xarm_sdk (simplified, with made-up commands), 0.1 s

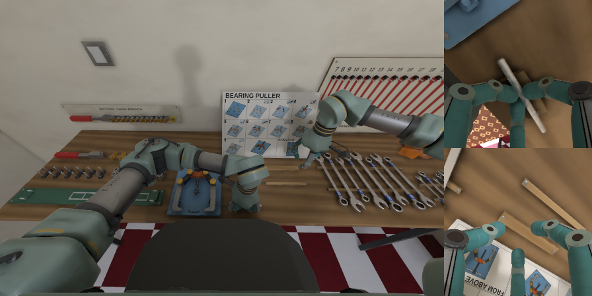R 493 -327 100, 0 0 -100, -11 99 0, 37, tips 0 -26 147, 23 13 147, -23 13 147. L 345 -76 7, 0 0 -100, 100 -1 0, 6, tips 0 15 133, 6 -5 132, -9 -6 131. Base. Head 0 46. Camera 121 -2 563, 69 0 -73, 0 -100 0
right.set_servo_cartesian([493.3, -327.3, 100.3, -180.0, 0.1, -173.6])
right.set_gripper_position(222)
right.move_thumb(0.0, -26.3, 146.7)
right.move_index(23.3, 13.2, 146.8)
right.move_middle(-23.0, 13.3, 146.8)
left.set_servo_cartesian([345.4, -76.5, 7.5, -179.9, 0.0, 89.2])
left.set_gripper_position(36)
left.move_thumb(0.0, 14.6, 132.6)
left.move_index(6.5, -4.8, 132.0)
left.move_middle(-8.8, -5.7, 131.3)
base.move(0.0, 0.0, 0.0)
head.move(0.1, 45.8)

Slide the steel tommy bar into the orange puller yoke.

right.set_servo_cartesian([493.2, -327.2, 100.5, -179.9, 0.1, -173.6])
right.set_gripper_position(223)
right.move_thumb(0.0, -26.4, 146.7)
right.move_index(23.3, 13.7, 147.0)
right.move_middle(-22.9, 13.2, 146.9)
left.set_servo_cartesian([346.0, -76.3, 17.6, -179.9, 0.0, 89.3])
left.set_gripper_position(0)
left.move_thumb(0.0, 11.2, 130.9)
left.move_index(4.8, -2.6, 130.3)
left.move_middle(-6.9, -3.5, 130.0)
